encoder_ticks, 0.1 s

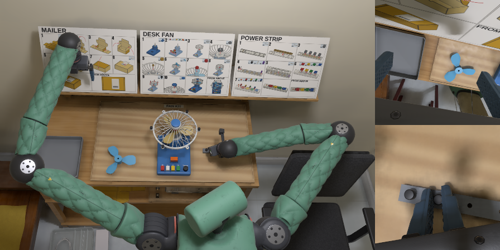R joints 110 42 -113 140 -120 67 -95, 577 -59 39, 48 19 -86, 37 -93 0, 12. L joints 152 59 -133 85 116 -106 17, 706 585 430, 0 0 -100, 0 -100 0, 110. Torso joints 507. Camera -361 220 1762, 53 -7 -85, -2 -100 7
3300,2525,759,3644,677,2806,967,12,3781,2721,530,3010,3373,846,2246,110,507

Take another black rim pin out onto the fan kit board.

3297,2525,758,3644,671,2806,968,0,3781,2721,530,3009,3373,846,2246,110,507
